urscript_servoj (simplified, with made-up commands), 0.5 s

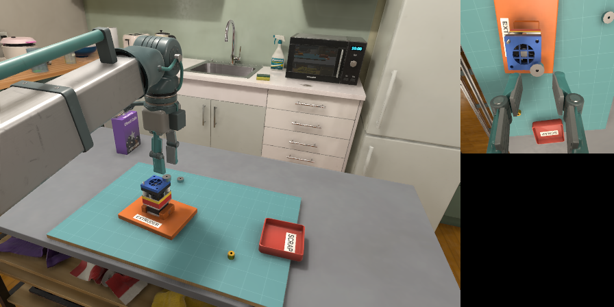R joints 0 99 119 117 0 -98 95, 739 5 952, 0 0 -100, 100 -8 0, 36. Torso joints 585. Camera 258 -292 1271, 85 26 -47, 31 -95 4
servoj([-0.0064, 1.7226, 0.119, 0.117, 0.0029, -1.7191, 1.6619])
rq_move(159)
set_torso([0.585])

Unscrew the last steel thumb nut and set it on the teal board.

servoj([-0.0082, 1.7093, 0.118, 0.117, 0.0014, -1.7053, 2.0347])
